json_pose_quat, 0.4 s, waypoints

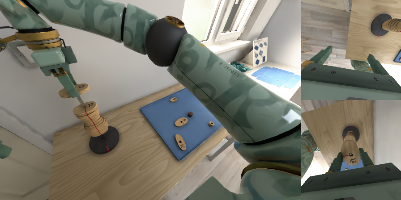R 537 53 336, -1 0 -100, 100 9 -1, 50. L 414 256 298, 0 0 -100, 0 -100 0, 110. Base. Head -28 42. Camera 193 -39 520, 66 -35 -67, -47 -88 0
{"right": {"position": [0.537, 0.053, 0.336], "rotation": [0.002, -0.675, -0.738, 0.002], "gripper": 0.050}, "left": {"position": [0.414, 0.256, 0.298], "rotation": [0.000, -1.000, 0.000, 0.000], "gripper": 0.110}, "base": [0.000, 0.000, 0.000], "head": [-0.490, 0.731]}

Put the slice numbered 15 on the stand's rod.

{"right": {"position": [0.536, 0.052, 0.278], "rotation": [0.004, -0.675, -0.738, -0.003], "gripper": 0.049}}
